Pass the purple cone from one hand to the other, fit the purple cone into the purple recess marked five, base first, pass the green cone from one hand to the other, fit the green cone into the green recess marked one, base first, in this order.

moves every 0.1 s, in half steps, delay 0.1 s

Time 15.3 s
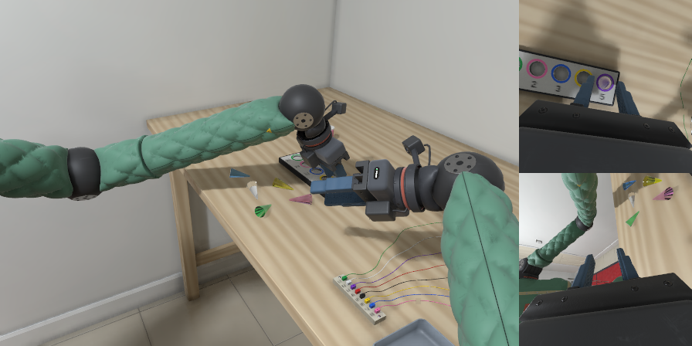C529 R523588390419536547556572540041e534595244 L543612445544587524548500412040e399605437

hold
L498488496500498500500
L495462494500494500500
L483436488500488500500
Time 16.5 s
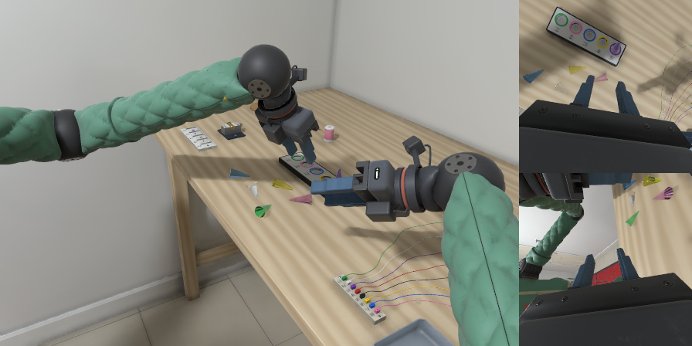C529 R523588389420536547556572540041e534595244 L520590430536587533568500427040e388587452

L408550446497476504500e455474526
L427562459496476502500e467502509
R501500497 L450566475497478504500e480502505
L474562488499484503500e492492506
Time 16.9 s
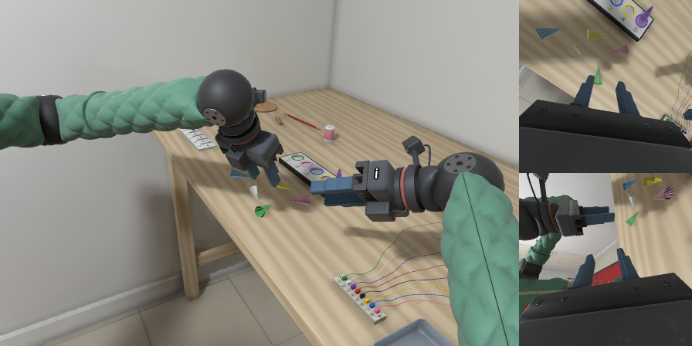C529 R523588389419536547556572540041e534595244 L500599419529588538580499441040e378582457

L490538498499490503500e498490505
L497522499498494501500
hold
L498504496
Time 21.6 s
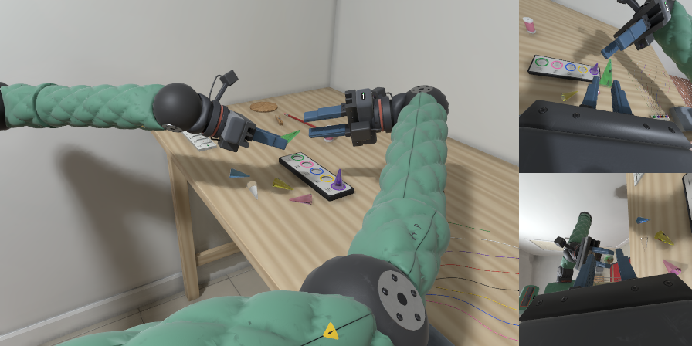C529 R522577437405523523530588536037e519573310 L510584432589541519528483406023e344575464

hold
L501500497
hold
R490504494
R473512486
R464518480
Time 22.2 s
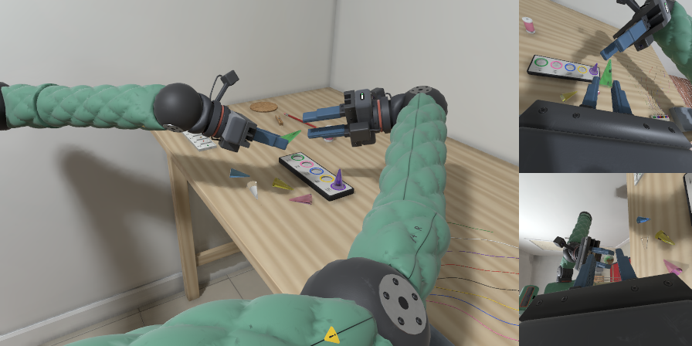C529 R521577437405523523530588536037e519573309 L510584432589541519528483406023e344575464

R464516480502502499500e503524483
R470514483e503514488 L498500496
R480510490e496506502
R490504494
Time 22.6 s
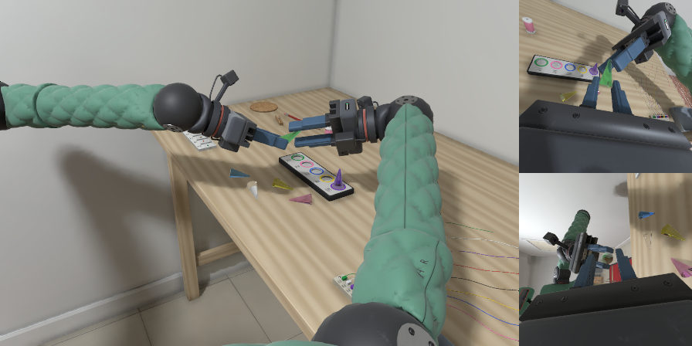C529 R514581434406524524531588536037e522580302 L510584432589541519528483406023e344575464

R496502495
R498500496
hold
R498498496500500500463
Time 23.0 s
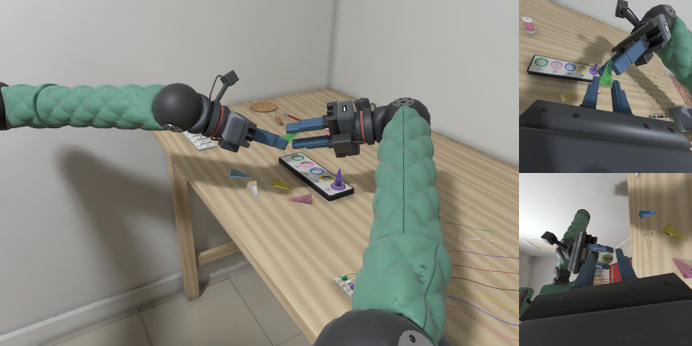C529 R513581434406524524531588536037e522581301 L510584432589541519528483406023e344575464

R498500496
hold
hold
hold
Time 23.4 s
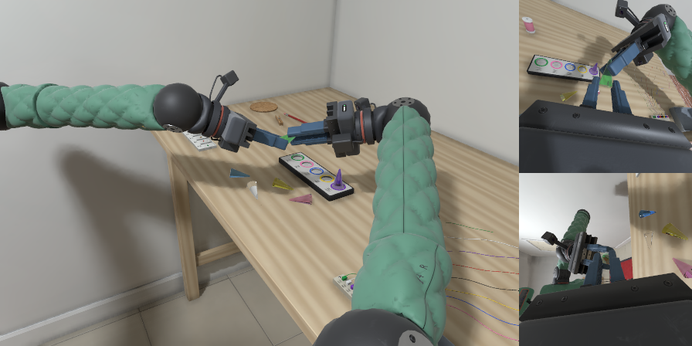C529 R513581434406524524531588536014e522581301 L510584432589541519528483406022e344575464

hold
hold
hold
L499500498500500500518
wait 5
R502498499502500495500 L493500494501500502500
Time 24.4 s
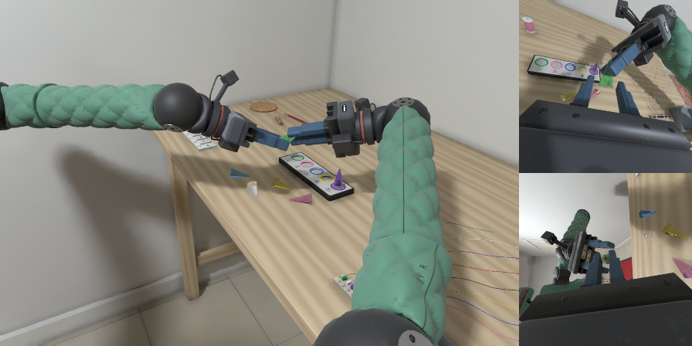C529 R513581434406524524531588536014e522581301 L510584432589541519528483406040e344575464

R509496505500502487500 L483498493501502506500e496478506
R516496515500506476500 L471496490502504513500
R519498526500508467500 L464492489501504515500
R519506540502508462500 L456494487501504517500
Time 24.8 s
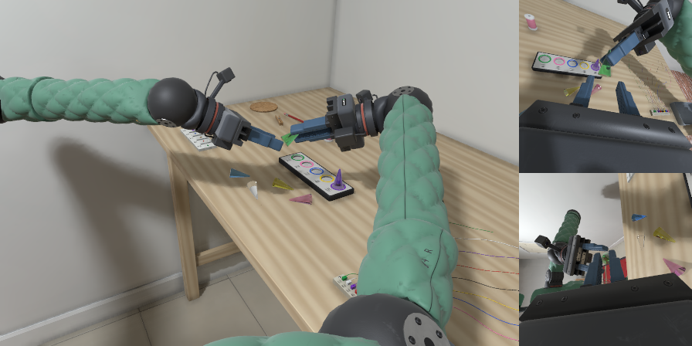C529 R515581436409532525539585535014e523577302 L507583431587545518528484405040e342572465

R519512553501508460500 L455494490502504519500
R518522560499508461500 L456494492502504519500
R514526566501510460500 L457492494500504520500
R512532572500510458500 L456492492500504520500
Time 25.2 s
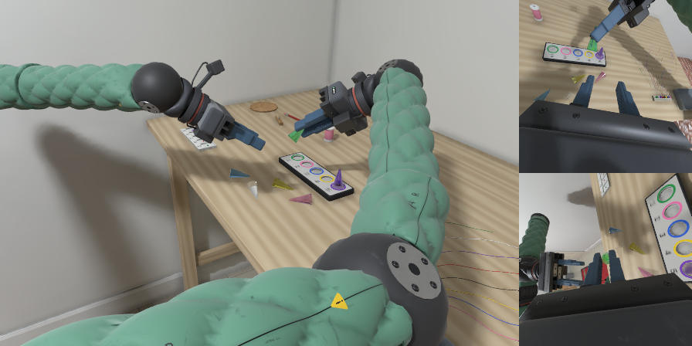C529 R520584448424557530565569532014e521566310 L497582430581557517527489404040e337565467

R511536574500510458500 L456490492502504519500e483466506
R508538574500510458500 L456490496501504517500
R507542570501510460500 L458490496500504518500
R503546567503508459500 L457492494500504520500
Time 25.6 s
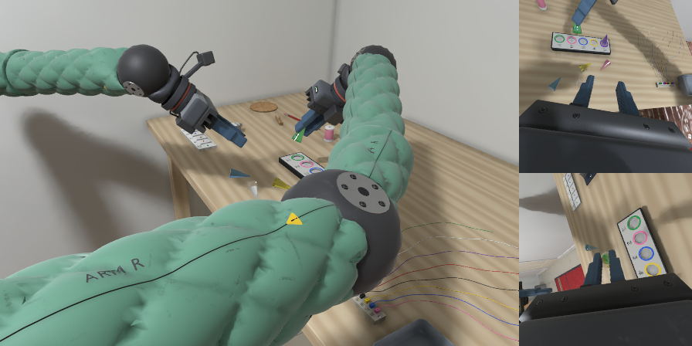C529 R522591464446576535584547527014e514557322 L488580429573567515526493404040e333558468

R501548564502508457500 L457490494502504519500
R501548553500510458500e437474568 L457492494502504519500
R500546542501510460500 L457492494500504520500
R503540530503508463500 L460492495500504518500
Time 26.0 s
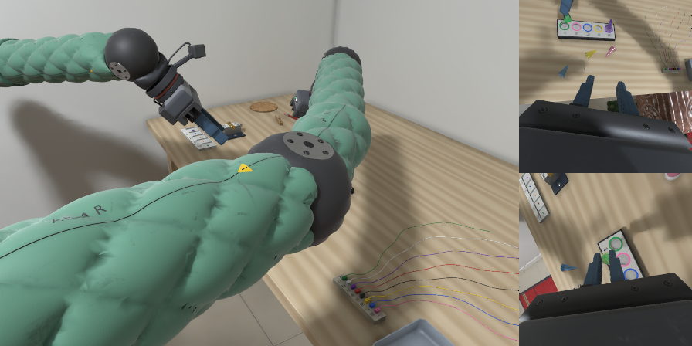C529 R523600476468587537594525523014e505552332 L480578428565575514524497403040e330554468

R500536518501508469500 L467494496501504515500
R497526508500506478500 L476496496501502511500
R497514499500504487500 L485498496501502506500
R500508496501502493500 L491498495
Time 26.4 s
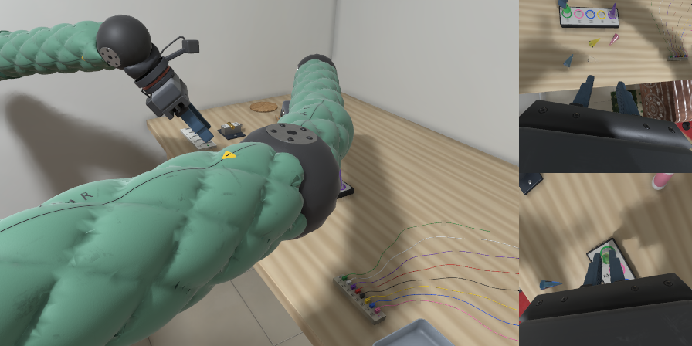C529 R523608481491592538598502518014e503551335 L473577428557581512521500402040e327551468

L496500497501500502500
hold
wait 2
R498502496
R498506496502500499500
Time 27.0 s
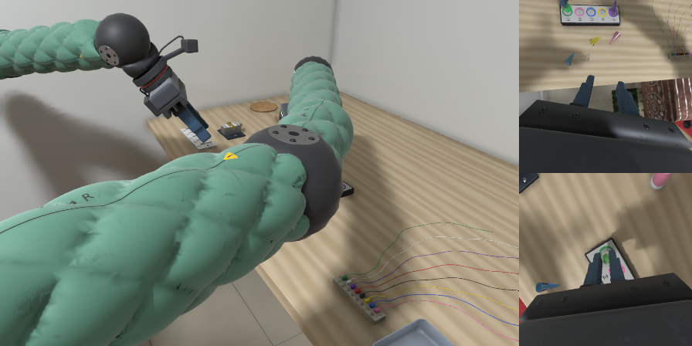C529 R523609481493592539599500517014e503551334 L472577428556582512521500402040e327551468

R497508499503500501500
R498510501503500501500
R496510502
R496506502504500500500
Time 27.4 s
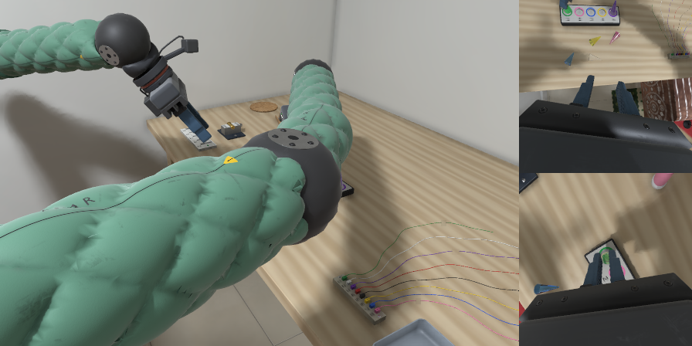C529 R523610482493591540599500517014e503552334 L472577428556582512521500402040e327551468

R497502504509500500500
R500502500517500503500
R500502496522500505500
R502504490522500505500
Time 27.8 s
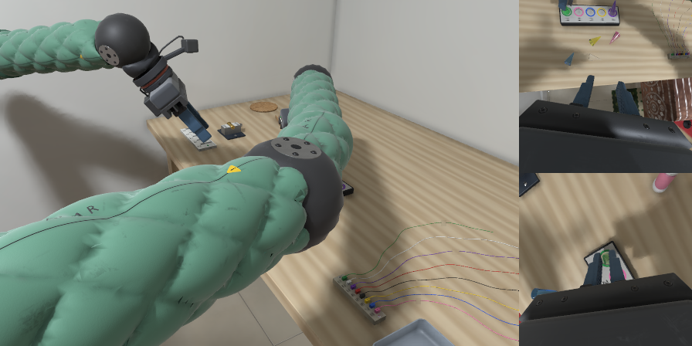C529 R523612483492589545598500517014e505555332 L472577428556582512521500402040e327551468

R498506492520500504500 L500500496
R499504494516500501500
hold
R498504496 L499500498
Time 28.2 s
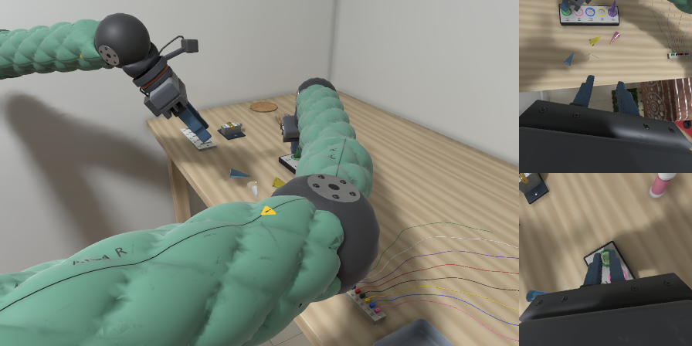C529 R523612482490581557599500517014e512560324 L472577428556582512521500402040e327551468

hold
R498504496
R498500496500500500500
hold
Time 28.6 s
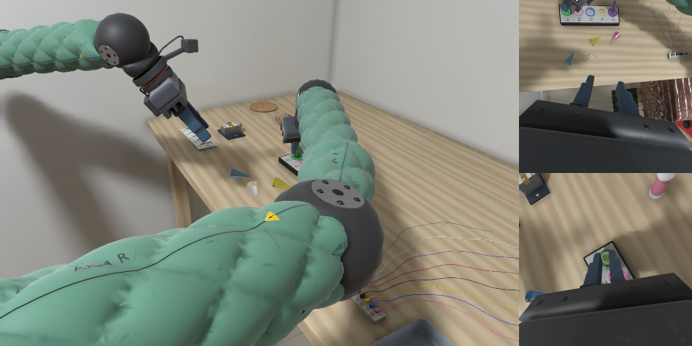C529 R523612482490581558599499517014e512561324 L472577428556582512521500402040e327551468

hold
R500500496
R498498496
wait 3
R498500496500500500522
hold
hold
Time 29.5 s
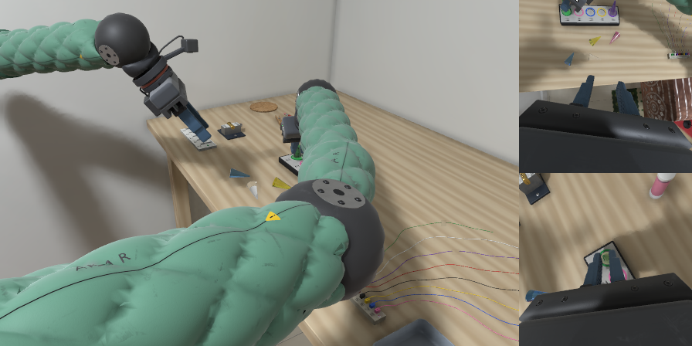C529 R523612482490581558598499517015e512560323 L472577428556582512521500402040e327551468

R500498496
hold
R500484496
R499464498
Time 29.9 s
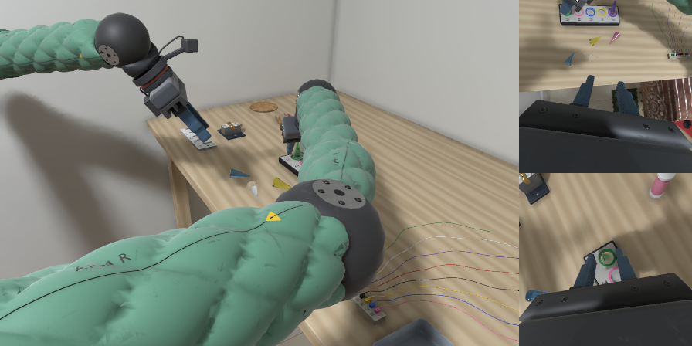C529 R523612482490581558598500517036e512560323 L472577428556582512521500402040e327551468

R500440500
R500426500
R502414504e484456527
R503416505e480454532
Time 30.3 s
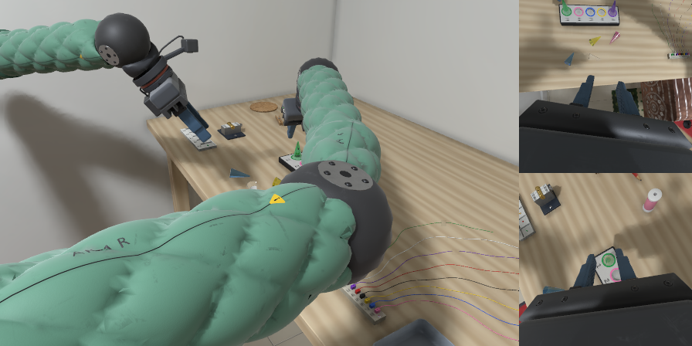C529 R523599482490581558598499517036e513555324 L472577428556582512521500402040e327551468

R503426507e476460534
R502448504e476474529
R500468500
hold
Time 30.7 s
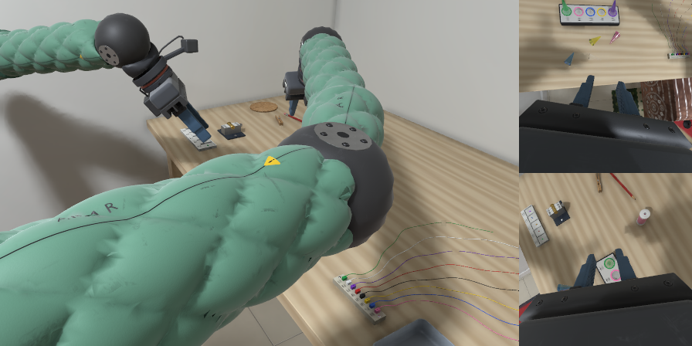C529 R524586484490581558598499517036e512547325 L472577428556582512521500402040e327551468

hold
hold
hold
hold
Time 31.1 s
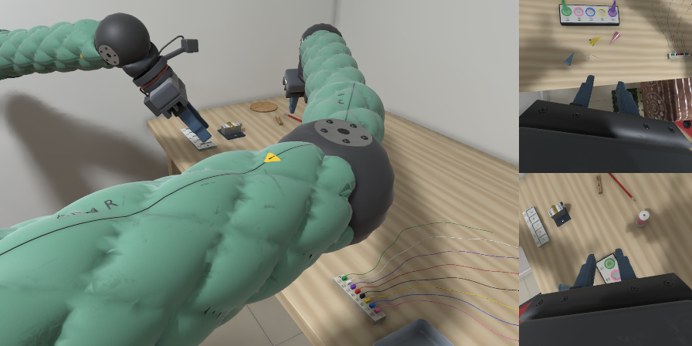C529 R524585484490581558598500517036e512546326 L472577428556582512521500402040e327551468

hold
hold
hold
hold
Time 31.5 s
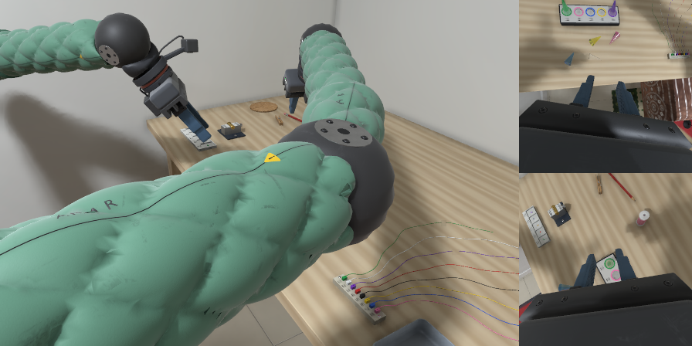C529 R524585484490581558598499517036e512546326 L472577428556582512521500402040e327551468

hold
hold
hold
hold
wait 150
done
